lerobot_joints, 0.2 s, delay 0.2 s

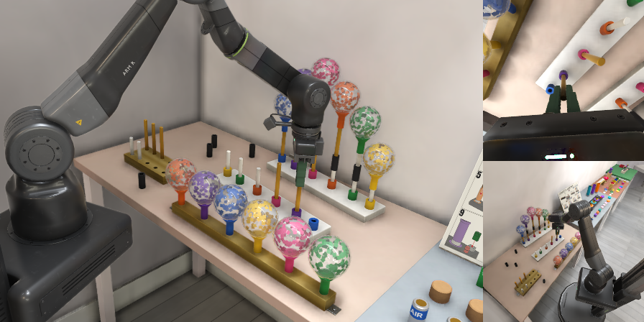R joints 39 52 73 0 55 31, 465 -418 133, 0 0 -100, 94 34 0, 10. Torso joints 458. Base. Camera -518 -669 661, 83 35 -43, 41 -91 4
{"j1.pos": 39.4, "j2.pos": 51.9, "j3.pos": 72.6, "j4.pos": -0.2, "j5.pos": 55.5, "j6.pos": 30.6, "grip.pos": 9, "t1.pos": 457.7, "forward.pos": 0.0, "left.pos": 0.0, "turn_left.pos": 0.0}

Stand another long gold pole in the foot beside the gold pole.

{"j1.pos": 39.3, "j2.pos": 51.9, "j3.pos": 72.5, "j4.pos": -0.1, "j5.pos": 55.7, "j6.pos": 30.6, "grip.pos": 27, "t1.pos": 457.9, "forward.pos": -0.1, "left.pos": 0.0, "turn_left.pos": 0.0}
